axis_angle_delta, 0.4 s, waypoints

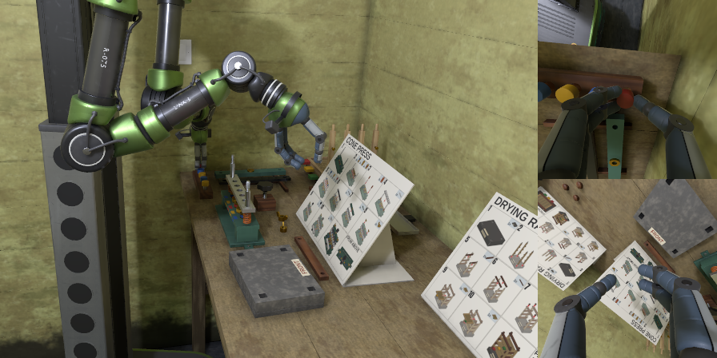R 433 -190 334, 42 4 -91, -82 43 -37, 29, tips 0 -24 146, 12 23 146, -12 23 146. L 103 511 57, 0 0 -100, -26 97 0, 14, tips 0 15 145, 12 -16 146, -12 -16 146. Base. Camera 345 -1281 700, 1 93 -36, 100 1 5

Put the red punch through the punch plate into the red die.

right position: 0.0 0.0 0.0; gripper: 3.0; thumb: 0.0 0.1 0.0; index: 0.0 -0.1 0.0; middle: 0.0 -0.1 -0.1
left position: 0.1 0.1 3.3; gripper: 0.0; thumb: 0.0 -1.4 -0.6; index: 0.0 1.1 -0.4; middle: 0.0 1.1 -0.4
base: 0.0 0.0 0.0
